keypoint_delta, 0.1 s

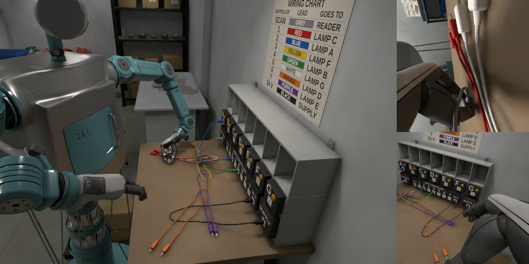R -180 397 430, -6 85 52, 97 -8 24, 96, tips 15 -12 123, 21 106 124, 4 106 125. L -120 678 1000, 14 61 -78, 98 0 18, 0, tips 15 -37 124, 16 -59 125, 7 -45 62. Base. Camera 692, 1 46 89, 100 -3 0

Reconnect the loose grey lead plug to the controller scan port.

R500500500t500500500 L500472500495500500504500501t502485495i502515494m500500500 B500500500
